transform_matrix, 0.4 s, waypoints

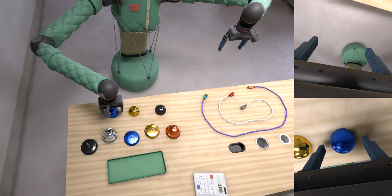R 858 -266 28, 0 0 -100, 0 -100 0, 86. L 672 400 233, 0 0 -100, 0 -100 0, 110. Camera 1291 -228 901, -48 16 -86, 18 98 8
right matrix: 1.000 0.002 -0.002 0.858 0.002 -1.000 0.001 -0.266 -0.002 -0.001 -1.000 0.028; gripper: 0.086
left matrix: 1.000 0.000 -0.002 0.672 0.000 -1.000 0.001 0.400 -0.002 -0.001 -1.000 0.233; gripper: 0.110

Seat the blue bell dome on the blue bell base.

right matrix: 1.000 0.001 0.003 0.858 0.001 -1.000 0.007 -0.266 0.003 -0.007 -1.000 0.014; gripper: 0.054
left matrix: 1.000 0.001 -0.001 0.672 0.001 -1.000 0.002 0.400 -0.001 -0.002 -1.000 0.233
